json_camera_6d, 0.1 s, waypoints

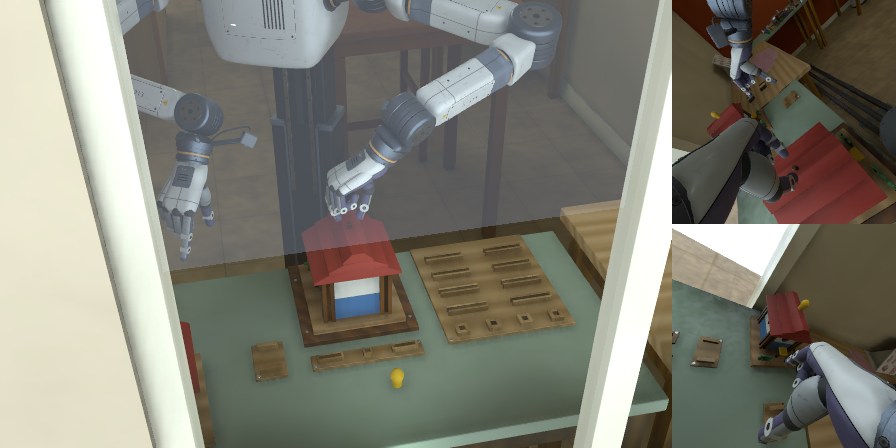R -254 25 1488, 4 82 58, -30 56 -77, 66, tips 15 -9 124, 15 100 125, 6 43 74, -10 40 66, -21 39 59. L 23 -19 1505, 2 82 57, 100 -8 6, 13, tips 15 -27 124, 15 -67 126, 6 -43 73, -10 -40 66, -22 -40 59. Base. Camera 1066, -4 -82 -57
{"right": {"position": [-0.254, 0.025, 1.488], "rotation": [0.953, 0.142, -0.268, -0.301, 0.559, -0.773], "gripper": 0.066, "thumb": [0.015, -0.009, 0.124], "index": [0.015, 0.100, 0.125], "middle": [0.006, 0.043, 0.074], "ring": [-0.010, 0.040, 0.066], "little": [-0.021, 0.039, 0.059]}, "left": {"position": [0.023, -0.019, 1.505], "rotation": [-0.096, -0.568, 0.818, 0.995, -0.075, 0.064], "gripper": 0.013, "thumb": [0.015, -0.027, 0.124], "index": [0.015, -0.067, 0.126], "middle": [0.006, -0.043, 0.073], "ring": [-0.010, -0.040, 0.066], "little": [-0.022, -0.040, 0.059]}, "base": [0.000, 0.000, 0.000]}

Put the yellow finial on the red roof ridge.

{"right": {"position": [-0.254, 0.025, 1.488], "rotation": [0.953, 0.137, -0.269, -0.299, 0.564, -0.770], "gripper": 0.065, "thumb": [0.015, -0.008, 0.124], "index": [0.015, 0.102, 0.125], "middle": [0.006, 0.043, 0.072], "ring": [-0.010, 0.040, 0.066], "little": [-0.021, 0.039, 0.059]}, "left": {"position": [0.023, -0.025, 1.501], "rotation": [-0.097, -0.565, 0.819, 0.995, -0.069, 0.070], "gripper": 0.013, "thumb": [0.015, -0.028, 0.124], "index": [0.016, -0.067, 0.125], "middle": [0.006, -0.043, 0.072], "ring": [-0.010, -0.040, 0.065], "little": [-0.022, -0.040, 0.059]}, "base": [0.000, 0.000, 0.000]}
